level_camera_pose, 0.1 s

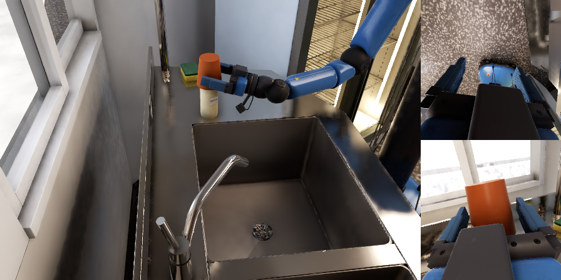R -9 511 941, -97 -21 14, 14 0 99, 94. L 751 529 399, 0 100 0, -90 0 44, 94. Camera 961, 0 64 77, 100 0 0
R498628485403479514514500599094 L688632350500600500410500544094

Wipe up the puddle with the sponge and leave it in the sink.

R505628484403479514514500599094
